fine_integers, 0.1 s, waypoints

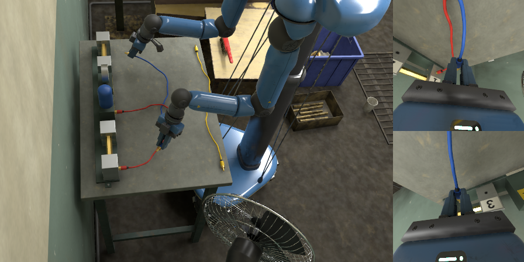R 529 -237 91, 39 -14 -91, 34 94 0, 14. L 451 264 98, 31 29 -90, -69 73 0, 14. Base. Camera 598 1066 1439, -18 -53 -83, -98 16 11
52934,-23685,9064,4638,26734,-1065,1430,45089,26366,9775,-10058,25306,2217,1404,0,0,0

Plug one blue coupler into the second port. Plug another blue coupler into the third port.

53579,-23449,8869,3590,26878,-831,48,47413,25266,9708,-7905,25980,1748,0,-47,-15,-1
